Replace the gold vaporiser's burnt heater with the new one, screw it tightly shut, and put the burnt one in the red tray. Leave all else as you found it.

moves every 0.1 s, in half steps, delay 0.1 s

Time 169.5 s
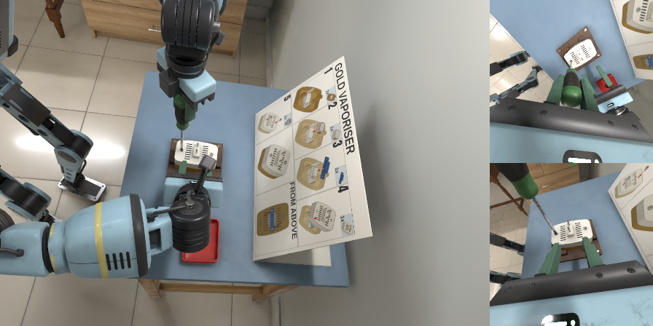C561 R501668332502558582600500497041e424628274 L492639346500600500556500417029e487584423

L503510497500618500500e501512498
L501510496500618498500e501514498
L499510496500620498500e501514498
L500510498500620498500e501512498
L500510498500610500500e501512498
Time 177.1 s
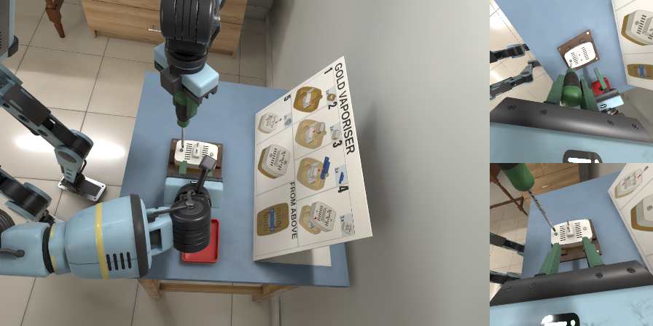C561 R501668332502558582600500497041e424628274 L492636346500600500581500442029e486580423

L496500501500384500500
L496498501502384500500
L496500499500382500500e497488497
L497500497500382500500
L496500499500384502500e495480497
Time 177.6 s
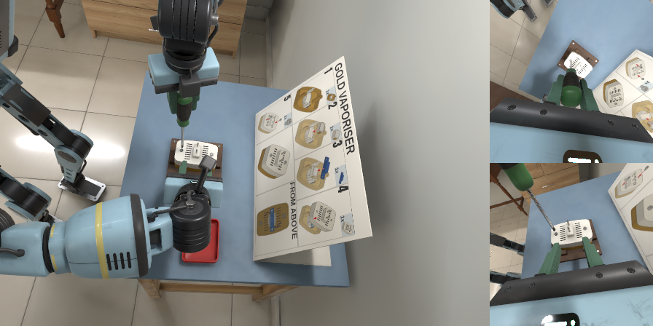C561 R501668332502558582600500497041e424628274 L491636347500600500589500545029e485577423

L497498497500384500500
L497500497500382500500
L497502497500382502500e495484497
L499498496500382500500
L501498496500382500500
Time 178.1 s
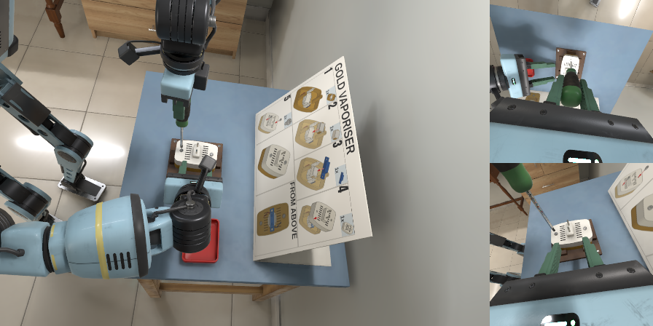C561 R501668332502558582600500497041e424628274 L491637346500600500501500600029e484572422

L501500498500392500500e494482491
L502506500500432500500
L500510500500474500500
L500518500
L500522500500508500500
